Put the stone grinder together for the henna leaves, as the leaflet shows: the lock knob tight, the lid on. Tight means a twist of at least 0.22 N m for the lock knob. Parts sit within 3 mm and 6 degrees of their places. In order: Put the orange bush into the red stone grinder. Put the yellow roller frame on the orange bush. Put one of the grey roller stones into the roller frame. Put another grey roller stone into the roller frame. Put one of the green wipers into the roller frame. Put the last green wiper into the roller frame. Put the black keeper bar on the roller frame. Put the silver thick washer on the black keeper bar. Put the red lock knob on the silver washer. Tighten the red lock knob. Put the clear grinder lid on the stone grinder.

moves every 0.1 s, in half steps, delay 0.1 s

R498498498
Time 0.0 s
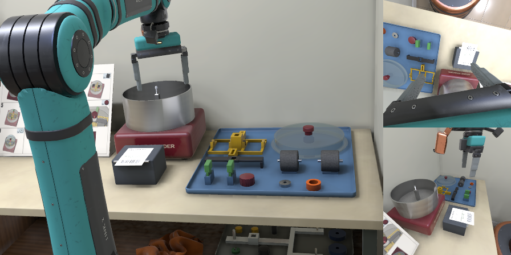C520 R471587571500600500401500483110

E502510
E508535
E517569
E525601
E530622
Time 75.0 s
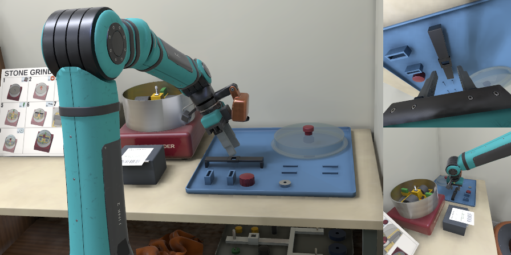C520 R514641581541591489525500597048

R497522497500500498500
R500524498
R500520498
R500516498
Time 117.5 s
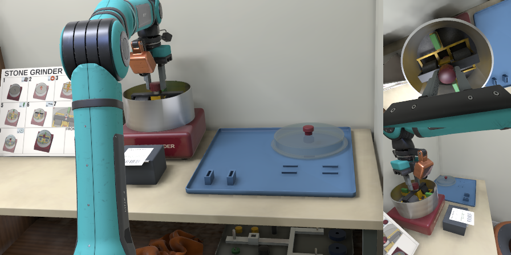C520 R460605634500600501593500463037

R498496496500612500500
R498496497500630500500
R497496497500634500500
R500496497500636500500
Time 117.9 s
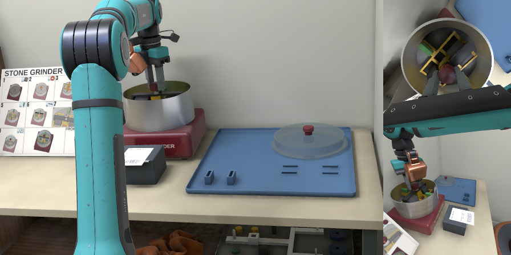C520 R460606634500600501561500421037

R499496497500636500500
R499496498500638500500
R498496498500640500500
R498496498500642500500
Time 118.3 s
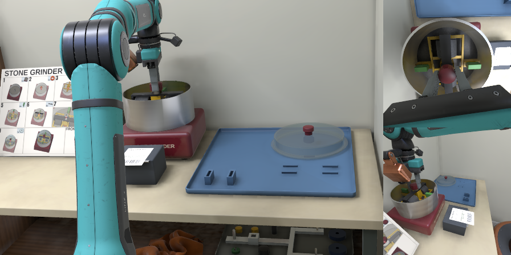C520 R460606634501600500486500401037

R499496498500642500500
R499496498500642500500
R499496499500642500500
R498496499500642500500
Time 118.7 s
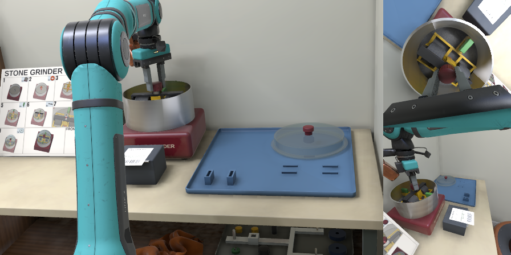C520 R460606634500600500417500444037

R498496499500642500500
R498496498500642500500
R498496498500642500500
R500496498500642500500
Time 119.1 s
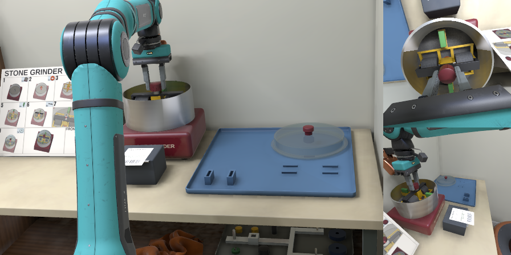C520 R460606634500600499401500514037

R499498498501642502500
R499498498501642502500
R498498499500640500500
R498498499500638500500
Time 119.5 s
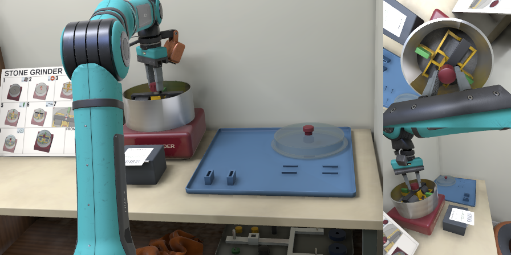C520 R460606634499600499453500588037

R499498498502636501500
R500498498502636500500
R500498498502636500500
R499498498502636499500
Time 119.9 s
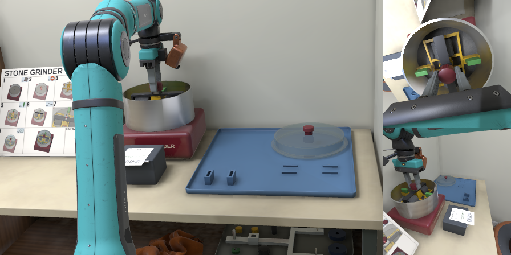C520 R460606634499600500531500595037

R499498498502636499500
R500498497502634499500
R500498497501604498500
R499496497501562498500
